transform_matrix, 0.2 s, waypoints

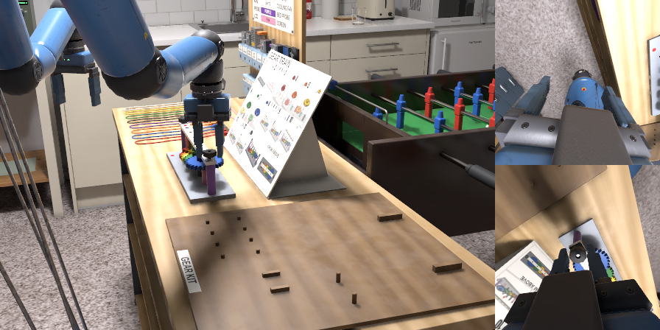R 489 120 115, 0 0 -100, -79 62 0, 34. L 349 539 174, 0 0 -100, 60 -80 1, 94. Base. Camera -138 -959 524, 53 78 -34, 82 -57 -3
right matrix: -0.616 -0.788 -0.001 0.489 -0.788 0.616 0.001 0.120 -0.001 0.001 -1.000 0.115; gripper: 0.034
left matrix: 0.797 0.604 0.004 0.349 0.604 -0.797 -0.003 0.539 0.001 0.005 -1.000 0.174; gripper: 0.094
base: 0.000 0.000 0.000

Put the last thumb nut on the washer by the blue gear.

right matrix: -0.615 -0.789 -0.003 0.489 -0.789 0.615 -0.001 0.118 0.003 0.002 -1.000 0.114; gripper: 0.041
left matrix: 0.797 0.604 0.004 0.349 0.604 -0.797 -0.003 0.538 0.001 0.004 -1.000 0.174
